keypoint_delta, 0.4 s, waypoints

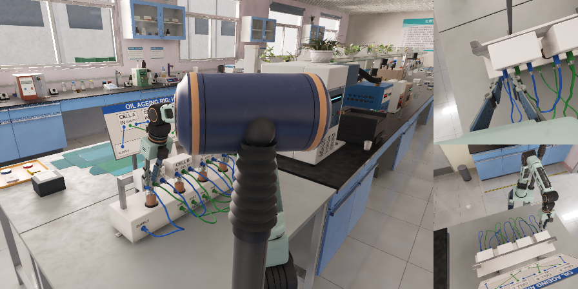R -238 473 910, -24 94 22, 69 0 73, 23. Base. Camera 727, 1 34 94, 100 -2 0

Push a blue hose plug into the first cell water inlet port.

R539432464 B500500500
